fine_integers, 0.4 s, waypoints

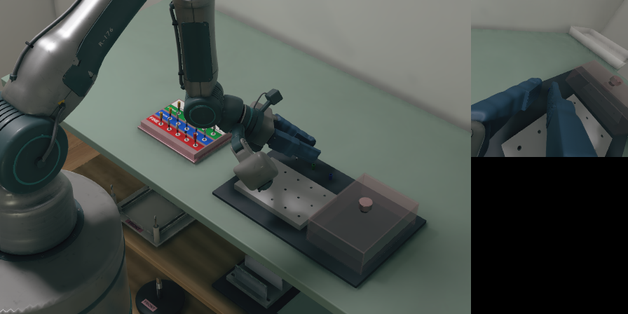R 567 -206 68, 54 -68 -50, -77 -64 5, 15. Camera -487 -834 1081, 60 47 -64, 62 -78 1
56698,-20602,6842,21672,-9762,12210,1505

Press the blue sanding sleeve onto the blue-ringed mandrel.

58243,-24860,4969,21446,-10026,11973,1506
